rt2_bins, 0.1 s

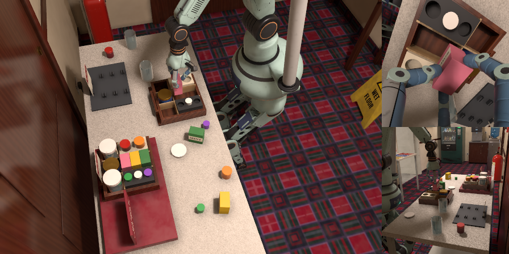R 334 92 149, 1 6 -100, 100 3 2, 45, tips 0 -14 143, 34 17 146, -35 17 146. Base. Camera 502 1058 1260, -12 -54 -83, -97 23 0

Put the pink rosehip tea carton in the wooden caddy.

0 128 128 126 128 128 128 200 128 128 128 128 128 128 128 128 128 128 128 128
